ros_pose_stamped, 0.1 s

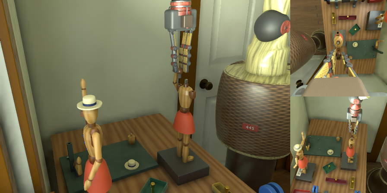R 413 -221 384, -1 2 -100, 83 -56 -2, 19. Base. Camera 1137 104 577, -79 -50 -36, -54 84 -1
pose: {position: {x: 0.4128, y: -0.2206, z: 0.3843}, orientation: {x: -0.882, y: -0.471, z: -0.002, w: 0.011}}
gripper: {position: 0.0188}
base: {forward: 0.0000, left: 0.0000, turn_left: 0.000}

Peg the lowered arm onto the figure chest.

pose: {position: {x: 0.4124, y: -0.2203, z: 0.3814}, orientation: {x: -0.882, y: -0.471, z: -0.002, w: 0.011}}
gripper: {position: 0.0104}
base: {forward: 0.0002, left: 0.0000, turn_left: 0.000}
